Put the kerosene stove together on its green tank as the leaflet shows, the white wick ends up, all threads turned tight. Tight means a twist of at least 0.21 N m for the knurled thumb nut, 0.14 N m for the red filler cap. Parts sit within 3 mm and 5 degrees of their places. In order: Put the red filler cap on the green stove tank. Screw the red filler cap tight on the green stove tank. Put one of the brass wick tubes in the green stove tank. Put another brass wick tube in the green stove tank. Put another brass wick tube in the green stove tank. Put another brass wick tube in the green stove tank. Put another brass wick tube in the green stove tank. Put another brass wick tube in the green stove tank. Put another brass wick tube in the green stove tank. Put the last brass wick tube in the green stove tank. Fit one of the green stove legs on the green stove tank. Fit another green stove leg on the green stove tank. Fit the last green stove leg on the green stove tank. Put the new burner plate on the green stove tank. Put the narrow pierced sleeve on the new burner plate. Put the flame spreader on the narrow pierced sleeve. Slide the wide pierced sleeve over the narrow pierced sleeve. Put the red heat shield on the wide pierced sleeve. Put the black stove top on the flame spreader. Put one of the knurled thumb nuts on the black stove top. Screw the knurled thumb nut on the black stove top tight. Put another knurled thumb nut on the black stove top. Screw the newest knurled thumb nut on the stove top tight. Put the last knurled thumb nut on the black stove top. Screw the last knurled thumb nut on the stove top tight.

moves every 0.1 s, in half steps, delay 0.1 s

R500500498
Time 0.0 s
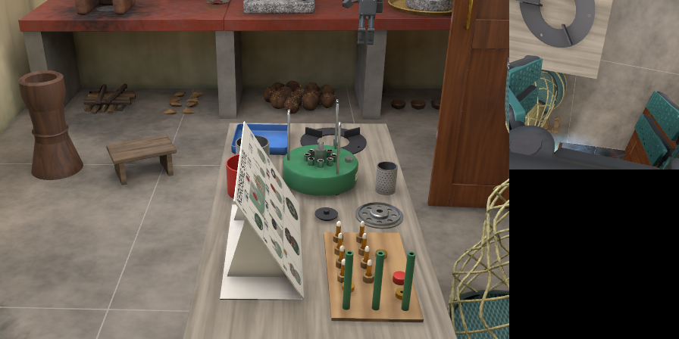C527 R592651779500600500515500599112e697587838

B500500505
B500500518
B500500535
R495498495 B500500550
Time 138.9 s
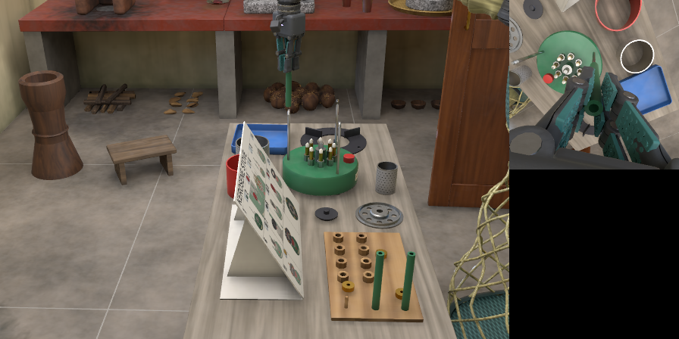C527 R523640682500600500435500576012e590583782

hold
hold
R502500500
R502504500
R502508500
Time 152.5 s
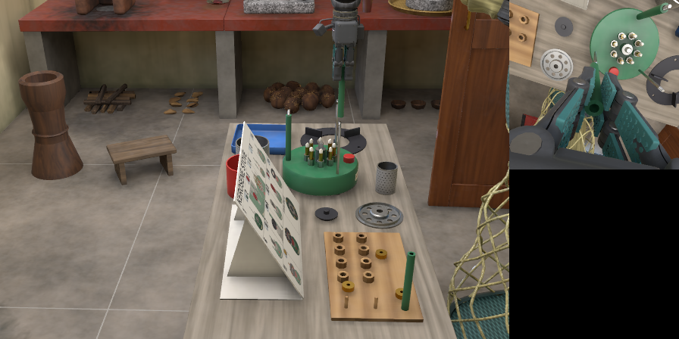C527 R558639658500600499499501600011e587578776

hold
hold
R502502500
R502506500
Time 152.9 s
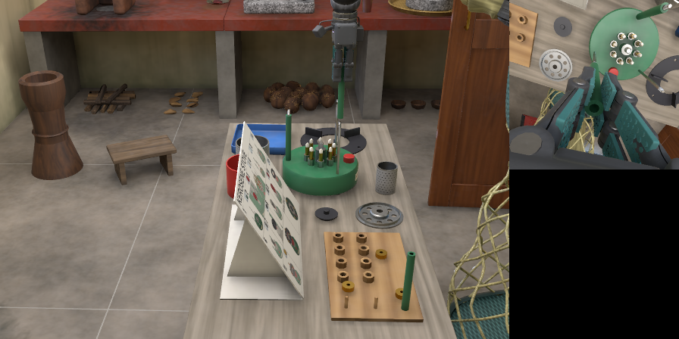C527 R558640659500600499499500600011e587579776

R500508500
R500510502
R500510502
R500510500e498510500
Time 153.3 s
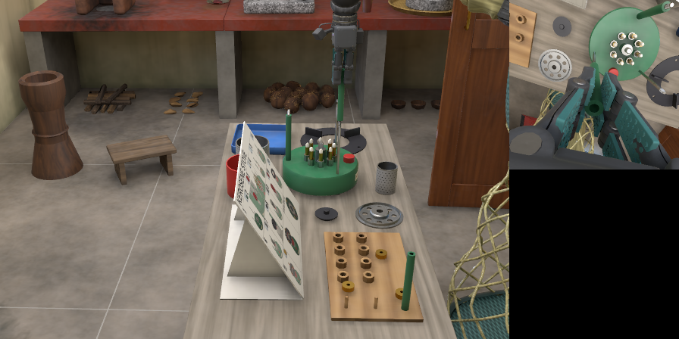C527 R558642659500600499499501600011e587579776

R500510498e496514499
R500510498e498506498
R502506500e500502500
R502502500
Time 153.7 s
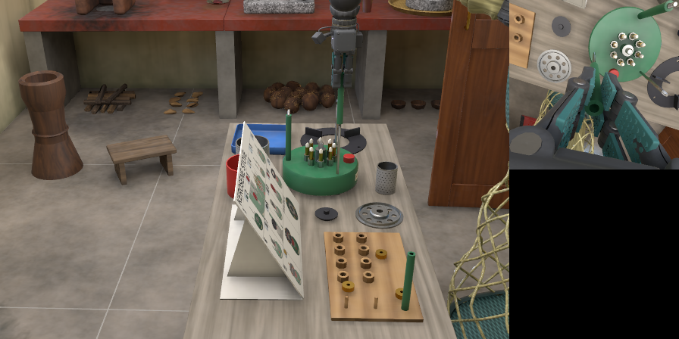C527 R558645659500600500499500600011e586581776

hold
hold
R500516498
R500536498
R502562500
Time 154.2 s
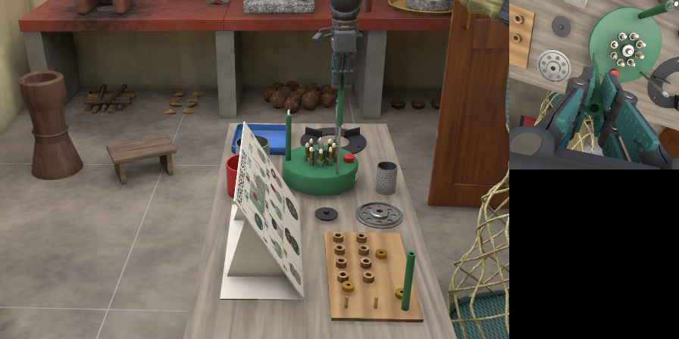C527 R558646659500600500499500600011e586582776

R500582500
R500592500e489544495
R500594500e489546495
R500590500e492542497
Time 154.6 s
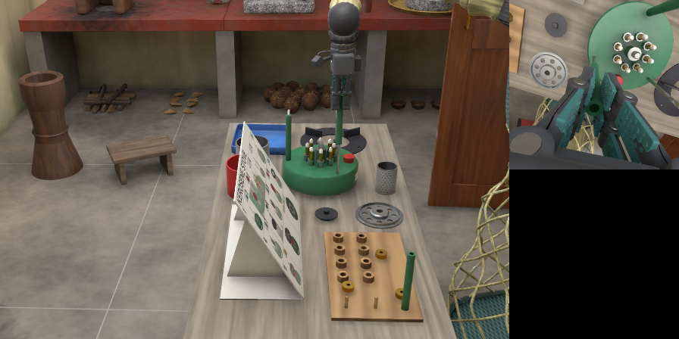C527 R558663659500600500499500600011e584589775

R500582500e491540491
R500564500
R500544502
R498526502
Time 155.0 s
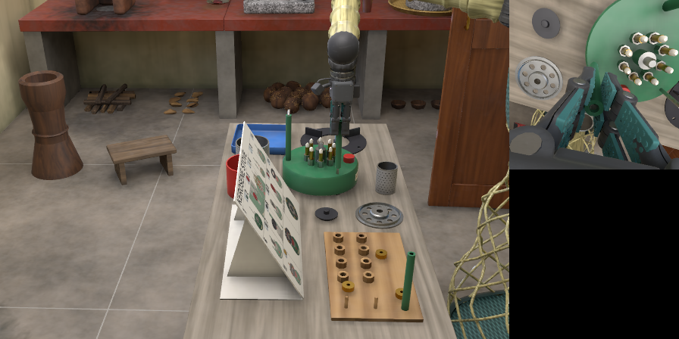C527 R558680659500600499499501600011e582597774

R498514500
hold
hold
R500500500
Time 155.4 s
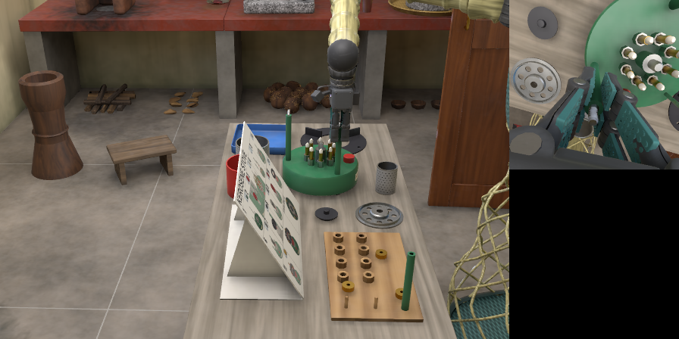C527 R558684659500600499499501600011e582599774

hold
hold
hold
R500500500500500500521
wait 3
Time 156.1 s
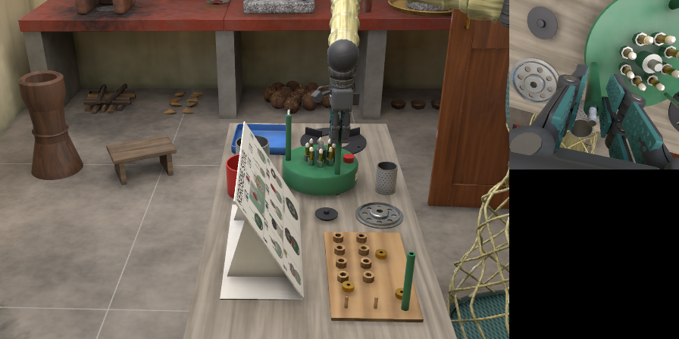C527 R558685659500600499499501600032e582599774

R500496498
R500484498
R500468500
R500446500
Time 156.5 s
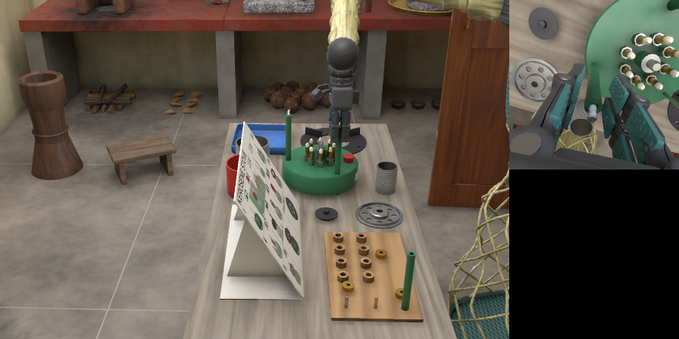C527 R558682659500600499499501600032e582598774

R500428498
R504428483
R507444465e486478472
R509466436e470486446
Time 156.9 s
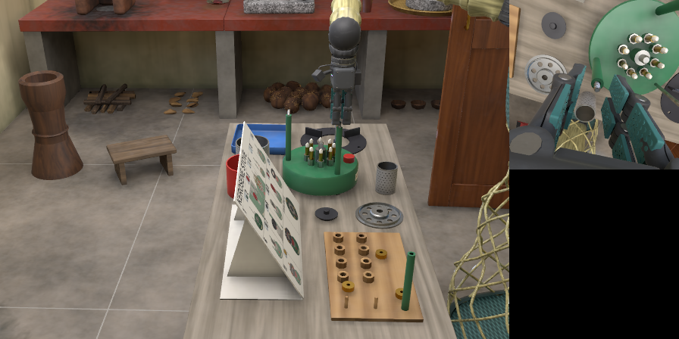C527 R558668657499600499499501600032e583591774

R513480409e458484419
R518494397e454488405
R519500394e456496401
R519508394e459500399
